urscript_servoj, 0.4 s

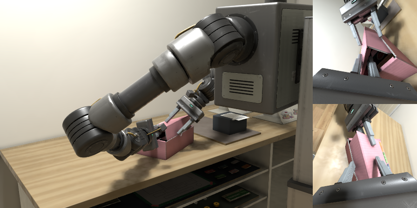R joints 77 31 -112 123 -17 -39 -139, 458 -18 109, 38 63 -67, 82 10 56, 61. L joints 45 43 -93 104 13 8 -25, 484 52 103, 38 -92 -12, -29 0 -96, 18. Torso joints 795. Base. Camera -383 914 492, 69 -69 -23, -71 -71 -3
servoj([1.3378, 0.5427, -1.9492, 2.1387, -0.2967, -0.6788, -2.4345]) # right
rq_move(115) # right
servoj([0.7814, 0.7592, -1.6169, 1.8238, 0.2340, 0.1442, -0.4410]) # left
rq_move(214) # left
set_torso([0.795])
set_base([0.000, 0.000, 0.0000])

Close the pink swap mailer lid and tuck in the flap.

servoj([1.4116, 0.5116, -1.9485, 2.0883, -0.4417, -0.5102, -2.2083]) # right
servoj([0.9414, 0.9591, -1.6399, 1.9533, -0.0145, 0.1304, -0.1097]) # left
rq_move(248) # left
set_base([0.000, 0.000, 0.0003])
